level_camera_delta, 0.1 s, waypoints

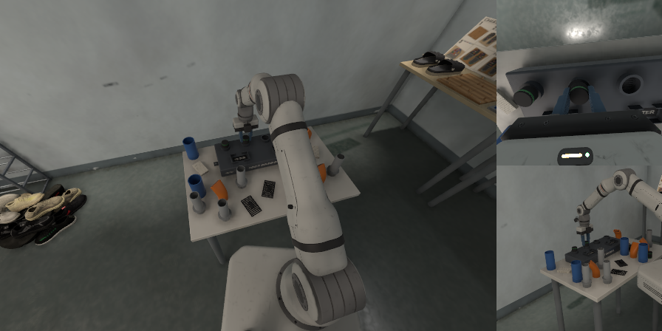R -13 662 690, -1 100 -1, 96 1 27, 33. Base. Camera 753, 0 79 62, 100 0 0

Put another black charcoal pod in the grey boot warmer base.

R500507500501500500491 B501500500
